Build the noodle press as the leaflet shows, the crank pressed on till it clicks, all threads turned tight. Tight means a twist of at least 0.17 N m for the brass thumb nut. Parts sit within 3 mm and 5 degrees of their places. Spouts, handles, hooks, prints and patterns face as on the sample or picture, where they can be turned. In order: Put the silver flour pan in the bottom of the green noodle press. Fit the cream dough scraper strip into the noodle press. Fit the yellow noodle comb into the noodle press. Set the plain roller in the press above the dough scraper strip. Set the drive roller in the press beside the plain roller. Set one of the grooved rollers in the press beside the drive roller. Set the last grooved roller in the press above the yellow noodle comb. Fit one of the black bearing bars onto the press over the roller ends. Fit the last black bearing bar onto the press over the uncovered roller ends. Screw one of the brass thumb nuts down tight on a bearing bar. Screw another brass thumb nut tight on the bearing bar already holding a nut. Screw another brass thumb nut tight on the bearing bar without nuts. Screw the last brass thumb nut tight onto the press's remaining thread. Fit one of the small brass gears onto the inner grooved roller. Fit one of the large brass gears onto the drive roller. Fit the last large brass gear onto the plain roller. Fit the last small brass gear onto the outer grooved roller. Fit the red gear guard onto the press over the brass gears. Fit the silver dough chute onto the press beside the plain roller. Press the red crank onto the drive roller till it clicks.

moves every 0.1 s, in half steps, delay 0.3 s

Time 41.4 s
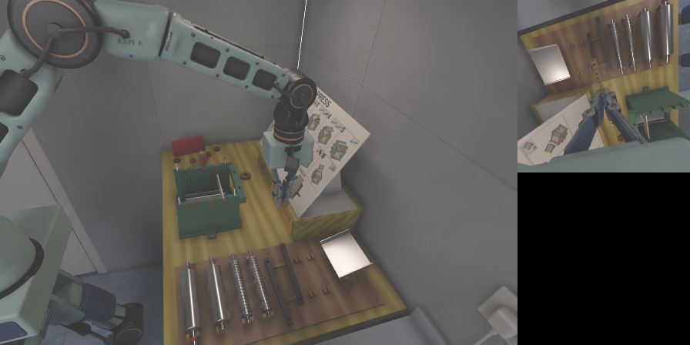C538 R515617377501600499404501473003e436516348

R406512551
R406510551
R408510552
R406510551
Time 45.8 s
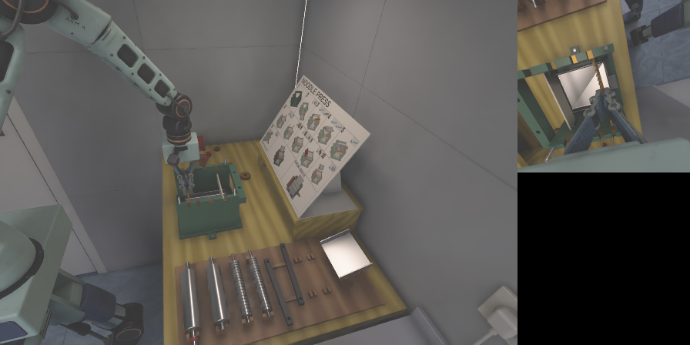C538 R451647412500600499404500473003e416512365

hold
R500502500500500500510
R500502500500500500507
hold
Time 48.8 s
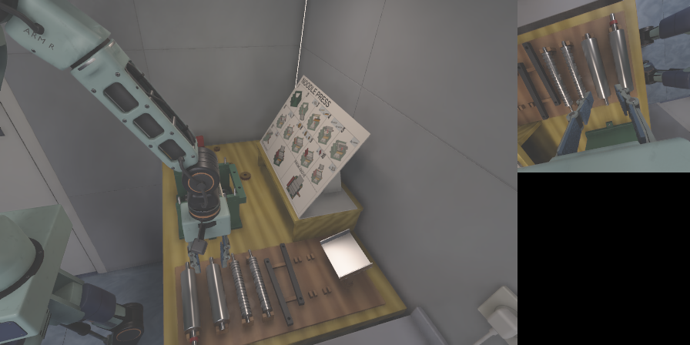C538 R479650345499600500404499473051e431509337

hold
hold
hold
hold
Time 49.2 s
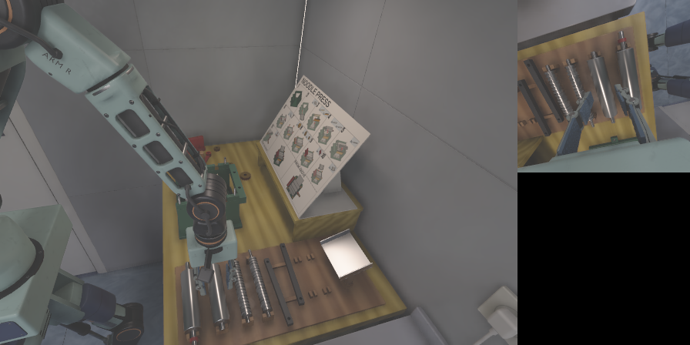C538 R482655339500600500404500473051e435511335

hold
hold
R500510500
R500522500
R500530500
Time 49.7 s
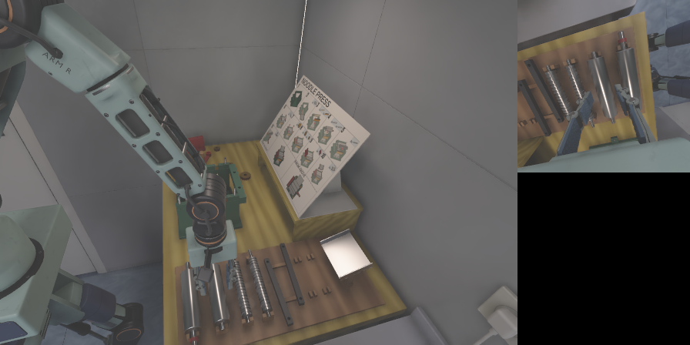C538 R482655339500600500404500473051e434511335

R501532498
R501526498
R500522500
hold
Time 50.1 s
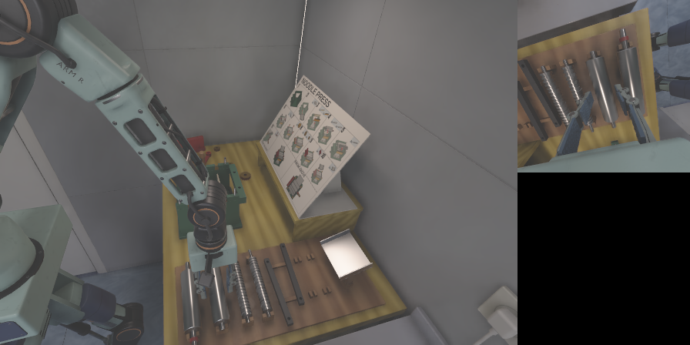C538 R482660338500600499404500473051e439515336

R500504500
hold
R500500500500500500476
hold
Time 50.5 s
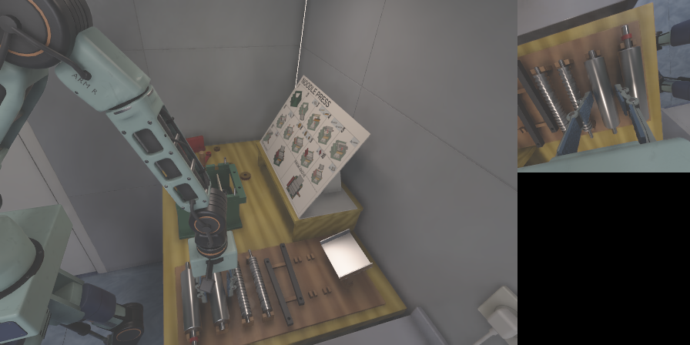C538 R482663339500600499404500473051e441516336

hold
hold
hold
hold
hold
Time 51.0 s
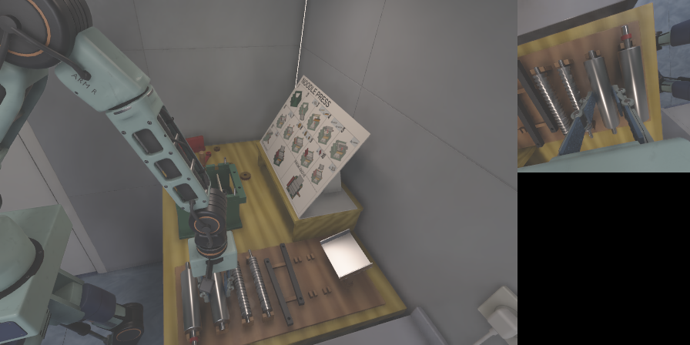C538 R482663338500600499404500473039e441516336

hold
R500488500
R502474501
R501458503
R499448509e463472492
R497436521
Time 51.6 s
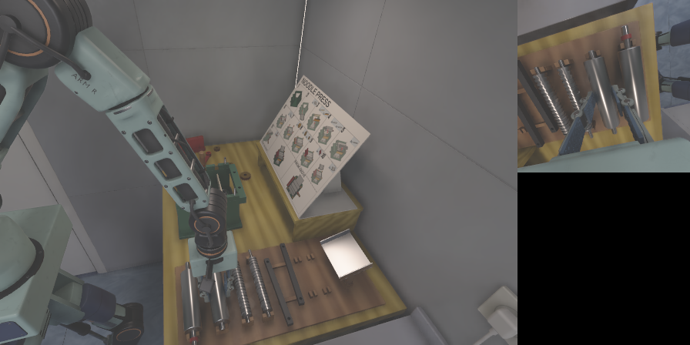C538 R482662338500600499404499473038e439515336

R497430533
R496424549
R495422562
R495426574
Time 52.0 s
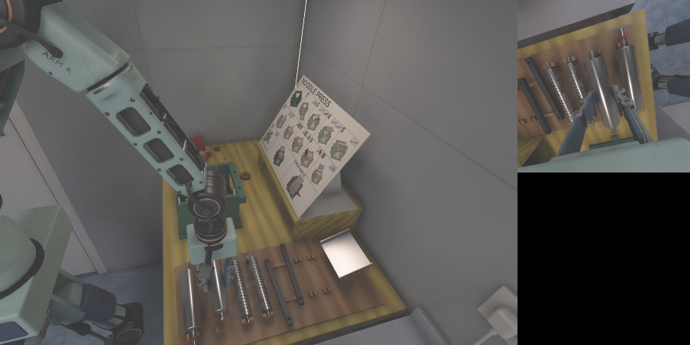C538 R481650342500600499404500473038e430508336

R494434580
R495448590
R492460595
R491474600
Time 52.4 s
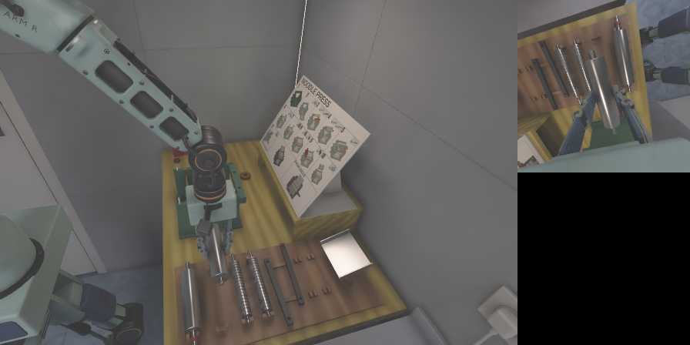C538 R480635356500600499404500473038e419504339

R493486601
R492494603
R492496603
R491498604
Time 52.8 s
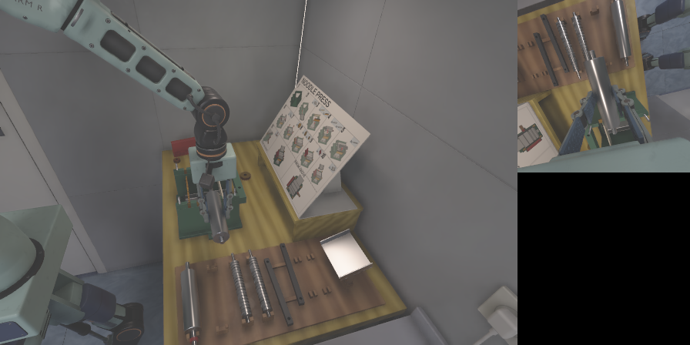C538 R479627377500600499404500473038e418505346

R492498603
R493498596
R493498589
R494502569
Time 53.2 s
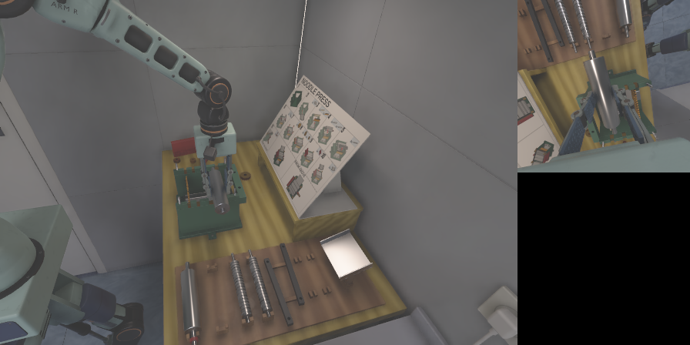C538 R477627399500600499404499473038e420510357

R494508548
R499516525
R499520509
R500510500
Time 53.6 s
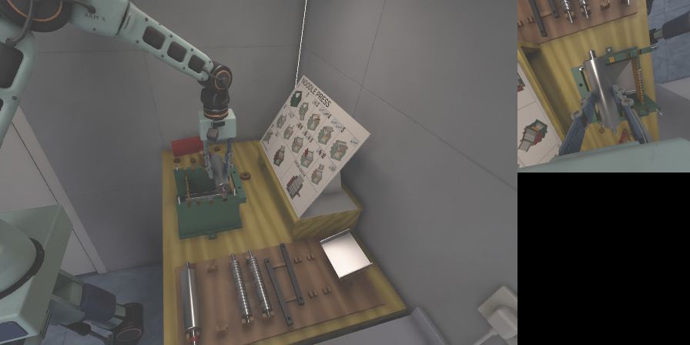C538 R476628417500600499404500473038e422515365

hold
hold
hold
hold
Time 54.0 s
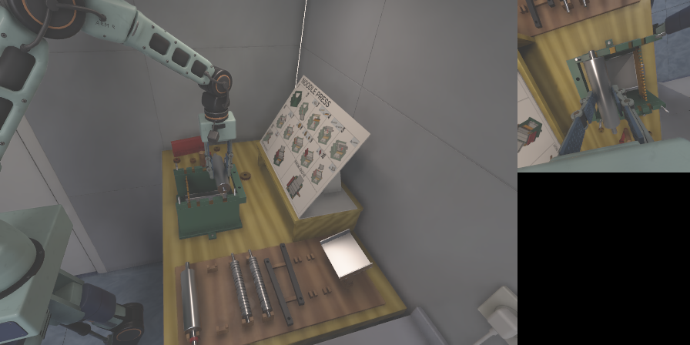C538 R476632419500600499404500473038e423516366

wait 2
R500500500
R500504500
R500506500
R500506500
R498504499
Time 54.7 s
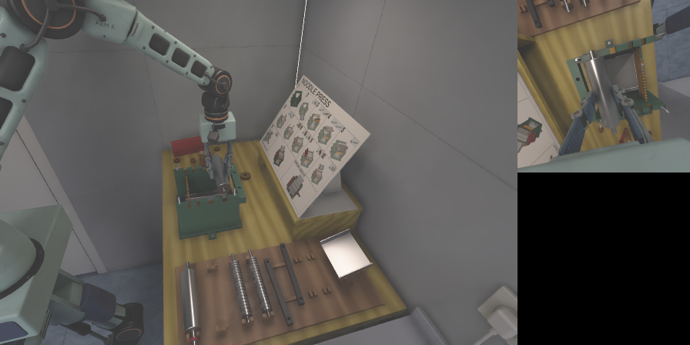C538 R476632419500600499404500473038e423517367

R498502499
R500500500
hold
hold
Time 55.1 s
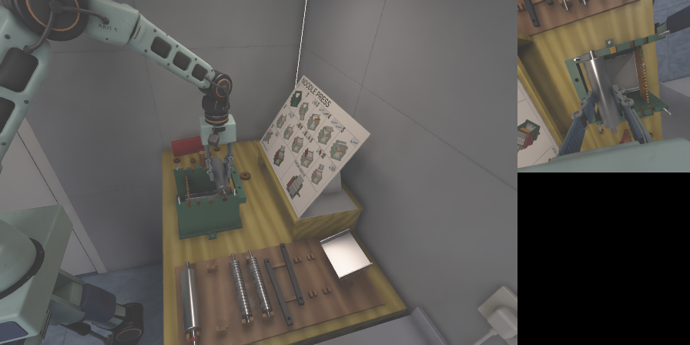C538 R476634419500600499404500473038e424517367

hold
R498500499
R498506499
R498514499
R500518500
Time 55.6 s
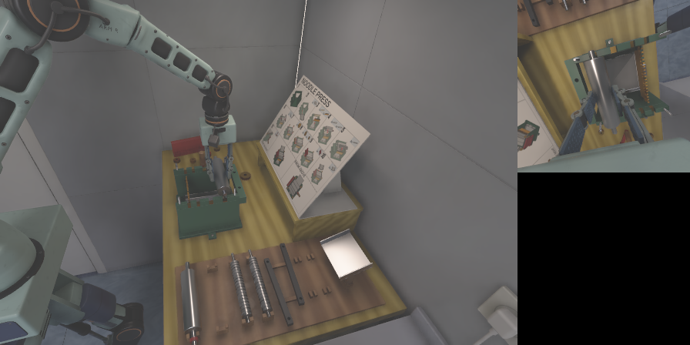C538 R476635419500600499404500473038e424517367

R500516500
R501510498
R500502500
R500498500
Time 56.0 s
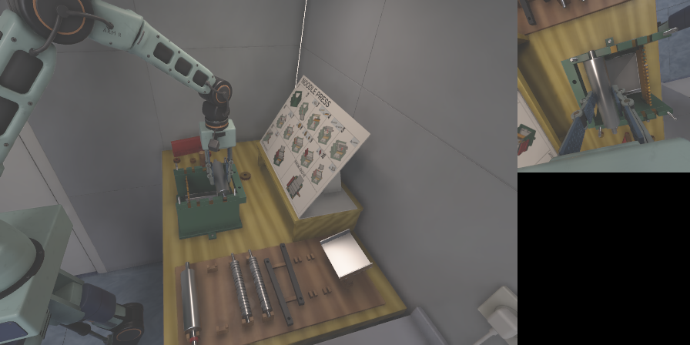C538 R476639419500600499404500473038e425519369

hold
hold
R500500500500500500510
R500500500500500500507
hold
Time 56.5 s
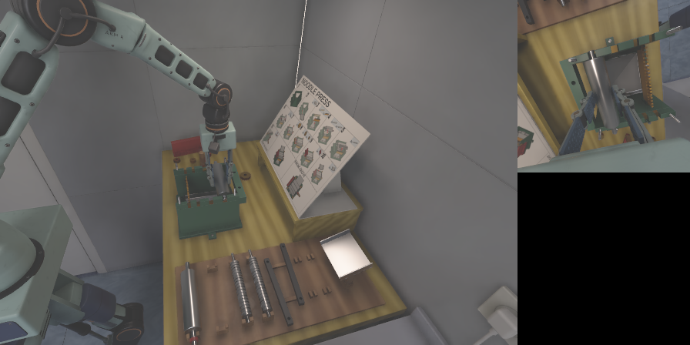C538 R476640419500600499404500473038e425519369

hold
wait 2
R500490500e503494490
R498476499500498500500
R499460497500496500500
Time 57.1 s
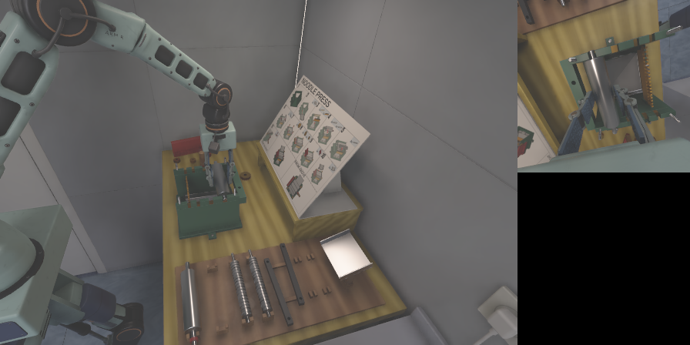C538 R476640419500600499404500473046e425519369

R500454493499492502500
R500464481499480502500
R497478466501464503506
R494486448501446503500
